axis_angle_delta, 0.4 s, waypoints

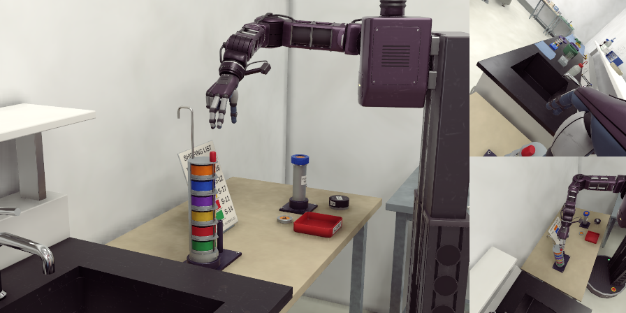R 453 167 390, 2 5 -100, 30 95 5, 81, tips 13 -9 104, 20 88 105, 5 89 106, -8 33 54, -17 31 51. Base. Camera 229 1638 678, 13 -96 -24, -99 -14 0

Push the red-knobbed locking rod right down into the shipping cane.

position: -2.1 -0.5 2.9; rotation: -0.23 0.91 0.33 0.2; thumb: 0.0 -0.1 -0.1; index: 0.0 0.1 -0.1; middle: 0.0 0.1 0.0; ring: 0.0 0.0 0.1; little: 0.0 0.2 -0.1
base: 0.0 0.0 0.0
